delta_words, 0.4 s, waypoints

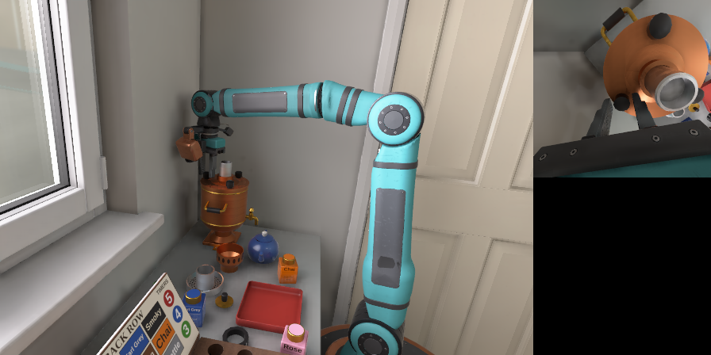R -174 316 1007, 0 100 0, 84 0 -54, 34. Camera 558, 2 30 95, 100 -8 0

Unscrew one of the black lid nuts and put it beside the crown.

R right 0 cw 7 close 34
